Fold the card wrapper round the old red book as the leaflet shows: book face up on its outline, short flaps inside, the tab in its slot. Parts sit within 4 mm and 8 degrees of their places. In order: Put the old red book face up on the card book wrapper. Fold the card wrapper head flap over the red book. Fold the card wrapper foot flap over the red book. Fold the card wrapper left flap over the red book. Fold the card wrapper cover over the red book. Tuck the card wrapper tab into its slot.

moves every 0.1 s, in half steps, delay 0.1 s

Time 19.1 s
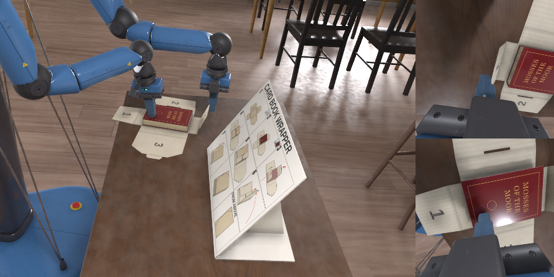C535 R471681524517598508598485487000e398629471 L518674530496600501401496514000e444613549

L464514505504500526500
L481530503502500517500
L499540502
L506540500
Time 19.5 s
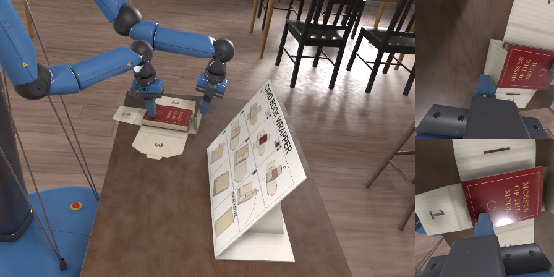C535 R471681524517598508598485487000e398629471 L514679530483599502402483513000e447610549

L506534500
L502516501
L496498501
L489490501
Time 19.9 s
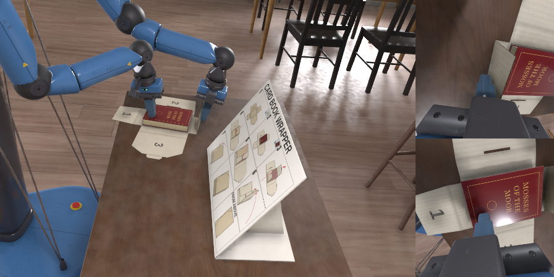C535 R471681524516598508598485487000e398629471 L514683530483599502402483513000e448609549

L487488501
L485490502500500494500
L483490502499500487500
L479492503498500483500
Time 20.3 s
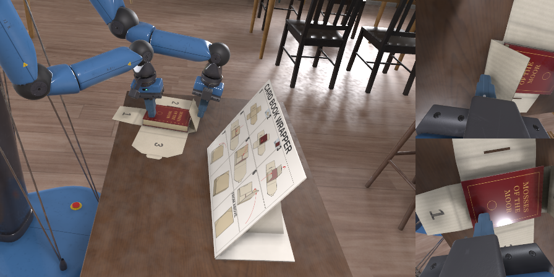C535 R471681524516598508598485487000e398629471 L511680531489599502402489513000e440615550

L474494504496500483500
L472498503498500483500
L474502504498500485500
L479506503
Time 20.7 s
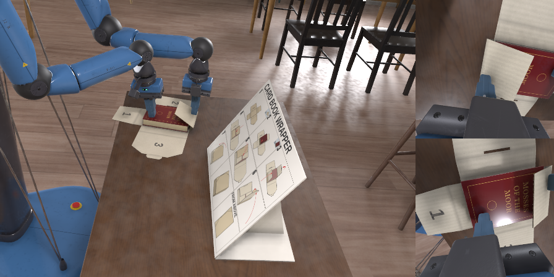C535 R471681524517598508598485487000e398629471 L505679532502600500401502514000e427623553

L483510504
L487510503500500500500
L493510502
L498510501
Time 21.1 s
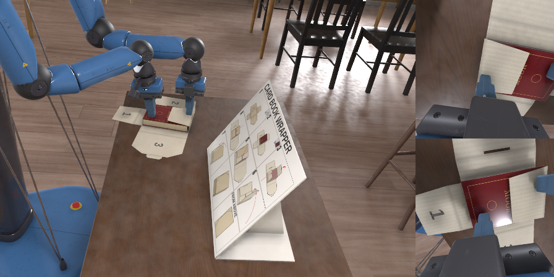C535 R471681524517598508598485487000e398629471 L502681532503600499401503513000e423625554

L500512500
hold
hold
R494492498498500506500 L500512500498500501500
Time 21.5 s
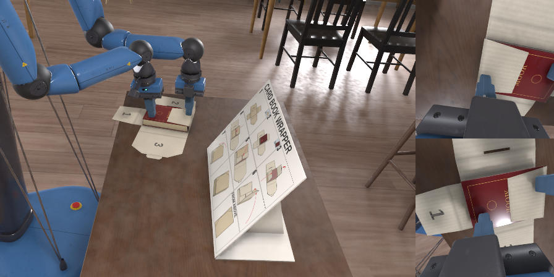C535 R471681524517598508598484487000e398629471 L502681532504600499401504513000e423625554

R484478500499500512500 L500512500493500502500
R459474508498500514500 L498512501489500503500
R429484510498502516500 L496510501487500503500
R412498512498500516500 L496510501485500502500
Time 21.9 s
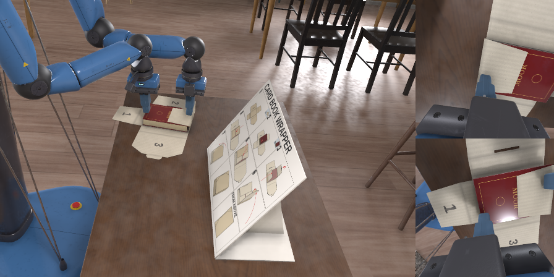C535 R461677525507600507599494487000e397629471 L502681532503600492401504513000e423625555

R407508515498500516500 L496510501484500504500
R405510515495500517500 L496510501489500503500
R407512515497500518500 L498512499493500502500
R418524514497500518500 L498512499495500503500
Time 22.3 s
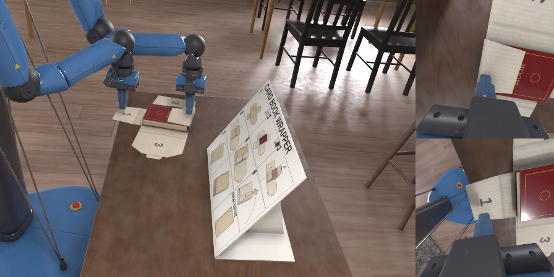C535 R440679529495600504599505487000e390630468 L502681532502599484401504513000e423625557

R433534510497500518500
R466534504498500516500
R496530501499500512500
R506522502
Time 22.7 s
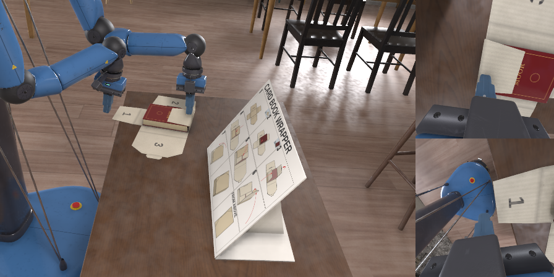C535 R431686530484599503598516487000e389630468 L502681532501599483401504513000e423625557

R504514499499500502500
R504508499
R502508501
hold
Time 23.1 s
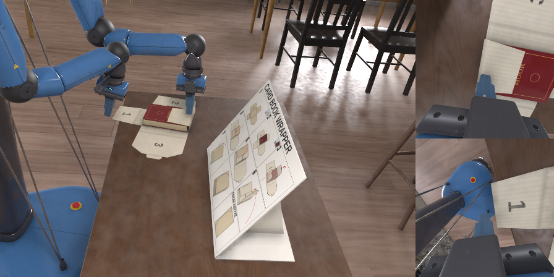C535 R432688530483599502598517487000e390630468 L502681532501599483401504513000e423625557

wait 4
R504500499
hold
hold
hold
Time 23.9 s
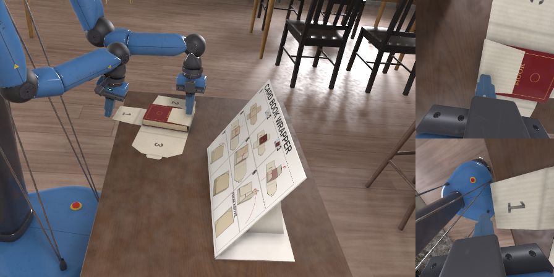C535 R432689530483599502598517487000e390630468 L502681532501599483401504513000e423625557

R513498499
R521498499
R521498499
R515500498
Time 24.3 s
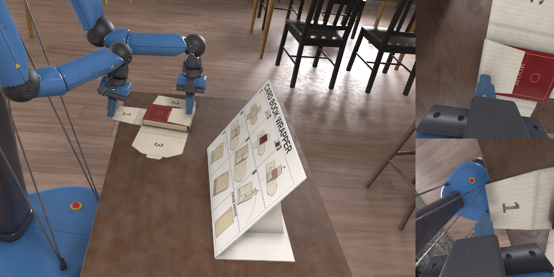C535 R435688529483599502598517487000e391630469 L502681532501599483401504513000e423625557

R511500499
R508498500
R508494500
R508492500
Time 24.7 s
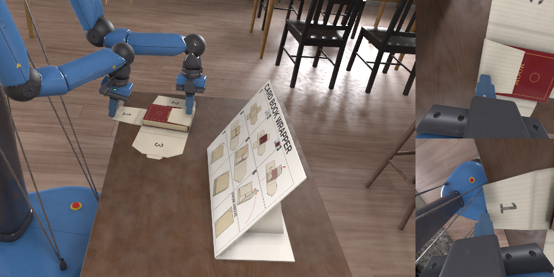C535 R435688529482598502598518487000e392630469 L502681532502599483401504513000e423625557

R508490500
R508488500
R510484501
R512480501
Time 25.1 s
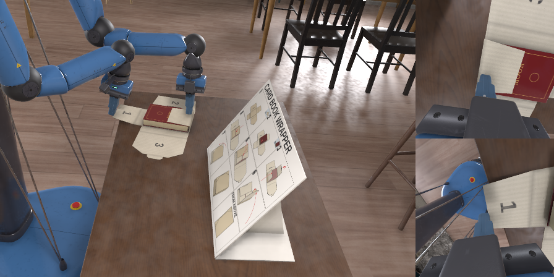C535 R436685529482598502598518487000e392630470 L502681532502599483401504513000e423625557

R514476502
R516474500
R521472499
R525472500
